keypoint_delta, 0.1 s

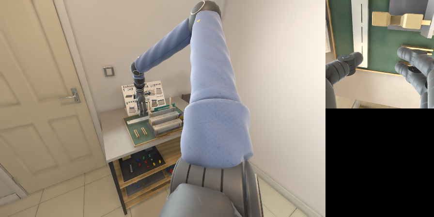R -177 491 862, -7 99 14, 45 16 -88, 58, tips 0 -41 176, 15 40 178, -15 40 178. Base. Head -62 28. Camera 653, 0 48 88, 100 0 0

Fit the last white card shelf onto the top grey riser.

R485524535502504494507498485t500500500i500500500m500500500 E500500
